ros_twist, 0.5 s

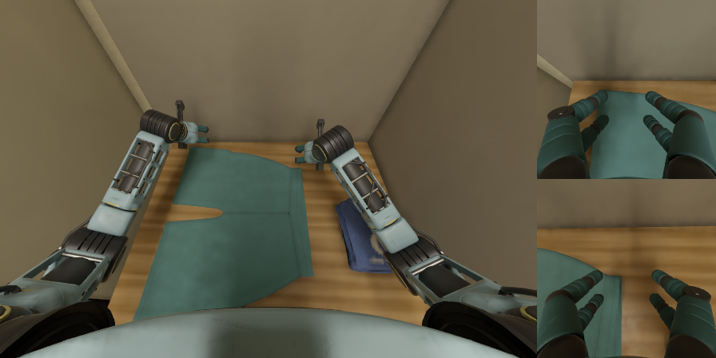R 566 -147 284, 57 0 -82, -1 -100 0, 63, tips 19 -38 131, 19 41 131, -19 41 131, -19 -41 131. L 646 262 302, 67 0 -75, -1 -100 0, 48, tips 19 32 131, 19 -32 131, -19 -33 131, -19 32 131. Base. Head 0 55. Camera 126 0 779, 57 0 -82, 0 -100 0

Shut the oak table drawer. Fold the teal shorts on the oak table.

right_twist: {linear: {x: 0.018, y: 0.032, z: -0.048}, angular: {x: 0.00, y: 0.00, z: 0.00}}
right_gripper: {position: 0.038}
right_thumb: {thumb_x: 0.000, thumb_y: 0.008, thumb_z: -0.002}
right_index: {index_x: 0.000, index_y: -0.015, index_z: -0.002}
right_middle: {middle_x: 0.000, middle_y: -0.015, middle_z: -0.002}
right_ring: {ring_x: 0.000, ring_y: 0.014, ring_z: -0.002}
left_twist: {linear: {x: 0.040, y: 0.028, z: -0.056}, angular: {x: 0.00, y: 0.00, z: 0.00}}
left_gripper: {position: 0.048}
left_thumb: {thumb_x: 0.000, thumb_y: 0.000, thumb_z: 0.000}
left_index: {index_x: 0.000, index_y: 0.000, index_z: 0.000}
left_middle: {middle_x: 0.000, middle_y: 0.000, middle_z: 0.000}
left_ring: {ring_x: 0.000, ring_y: 0.000, ring_z: 0.000}
cmd_vel: {linear: {x: 0.000, y: 0.000}, angular: {z: 0.000}}
head: {pan: 0.00, tilt: 0.00}
